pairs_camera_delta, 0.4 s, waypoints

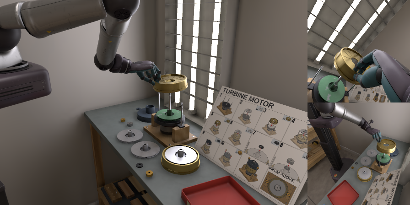R 3 -90 1030, 53 71 46, 80 -61 3, 0, tips 15 39 124, 24 53 125, 6 55 125, -10 42 56, -22 42 51. Base. Camera 572, -1 -93 -37

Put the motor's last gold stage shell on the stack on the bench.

position x=+13 y=+13 z=-93 rotation rx=+0.0 ry=+3.9 rz=+1.1 thumb thumb_x=+8 thumb_y=+43 thumb_z=-27 index index_x=-7 index_y=-24 index_z=-14 middle middle_x=-1 middle_y=-22 middle_z=-14 ring ring_x=+0 ring_y=+0 ring_z=+0 little little_x=+0 little_y=+0 little_z=+0 | base forward=+0 left=+0 turn_left=+0.0
